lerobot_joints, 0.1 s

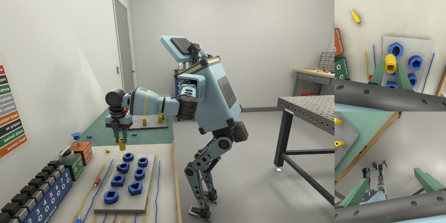R joints 160 66 -85 123 -48 115 -113, 307 -303 332, 0 0 -100, 0 -100 0, 110. L joints 121 118 -82 92 -91 101 -97, 194 719 129, 1 -1 -100, -95 -33 -1, 27. Torso joints 401. Base. Camera -381 1263 528, 48 -81 -33, -87 -49 -4
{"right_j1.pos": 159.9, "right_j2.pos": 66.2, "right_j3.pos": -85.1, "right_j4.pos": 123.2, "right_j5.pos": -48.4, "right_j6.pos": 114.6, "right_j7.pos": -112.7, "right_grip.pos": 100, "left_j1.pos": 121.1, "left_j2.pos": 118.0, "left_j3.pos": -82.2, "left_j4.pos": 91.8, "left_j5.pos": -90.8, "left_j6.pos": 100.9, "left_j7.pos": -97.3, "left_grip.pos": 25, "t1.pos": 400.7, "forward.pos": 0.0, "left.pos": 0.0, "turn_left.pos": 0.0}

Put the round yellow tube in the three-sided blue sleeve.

{"right_j1.pos": 159.7, "right_j2.pos": 66.4, "right_j3.pos": -85.2, "right_j4.pos": 123.3, "right_j5.pos": -48.6, "right_j6.pos": 114.5, "right_j7.pos": -112.8, "right_grip.pos": 100, "left_j1.pos": 120.2, "left_j2.pos": 118.8, "left_j3.pos": -82.2, "left_j4.pos": 83.4, "left_j5.pos": -92.7, "left_j6.pos": 99.8, "left_j7.pos": -107.4, "left_grip.pos": 17, "t1.pos": 400.7, "forward.pos": -0.1, "left.pos": 0.2, "turn_left.pos": 0.0}
